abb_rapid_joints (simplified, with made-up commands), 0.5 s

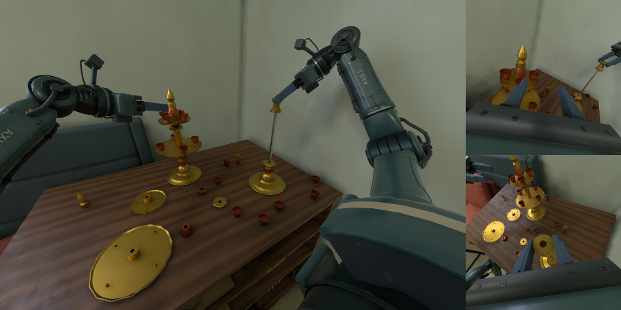R joints 92 81 -41 75 -75 101 -29, 430 -519 360, 61 39 -68, 54 -84 0, 37. L joints 87 -3 -50 53 -88 49 -27, 616 -181 347, 31 -92 -24, -95 -32 2, 60. Torso joints 267. Base. Head -39 29. Camera 100 -57 443, 68 -55 -48, -63 -78 0
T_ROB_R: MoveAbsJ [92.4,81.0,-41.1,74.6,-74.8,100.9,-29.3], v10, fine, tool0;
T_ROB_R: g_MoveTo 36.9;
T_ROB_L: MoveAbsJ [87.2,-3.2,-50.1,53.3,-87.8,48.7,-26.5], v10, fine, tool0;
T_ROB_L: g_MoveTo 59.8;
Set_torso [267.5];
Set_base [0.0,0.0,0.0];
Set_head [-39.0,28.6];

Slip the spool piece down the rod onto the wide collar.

T_ROB_R: MoveAbsJ [80.6,91.4,-46.2,82.7,-64.9,86.6,-34.2], v150, fine, tool0;
T_ROB_R: g_MoveTo 0.4;
T_ROB_L: MoveAbsJ [87.4,-3.2,-50.0,53.1,-87.7,48.8,-26.5], v10, fine, tool0;
Set_torso [265.8];
Set_head [-39.2,28.6];
